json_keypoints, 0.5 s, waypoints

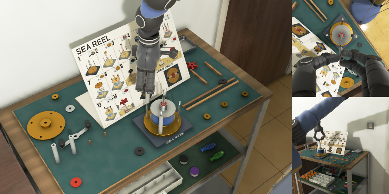R 665 -17 197, 1 0 -100, -59 81 0, 0, tips 0 -13 158, 15 10 160, -15 8 160. Base. Camera 54 594 1039, 49 -49 -72, -70 -72 1
{"arm": {"points": [664.0, -17.6, 316.9, 670.5, -25.3, 196.9, 658.8, -9.1, 196.9], "thumb": [0.0, -13.1, 157.8], "index": [15.2, 9.8, 160.0], "middle": [-15.2, 8.3, 159.6]}, "base": [0.0, 0.0, 0.000]}

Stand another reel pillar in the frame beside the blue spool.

{"arm": {"points": [665.8, -20.0, 256.9, 672.5, -27.5, 136.9, 660.7, -11.3, 136.9], "thumb": [0.0, -11.5, 157.0], "index": [15.2, 8.0, 159.3], "middle": [-15.2, 7.6, 159.4]}}
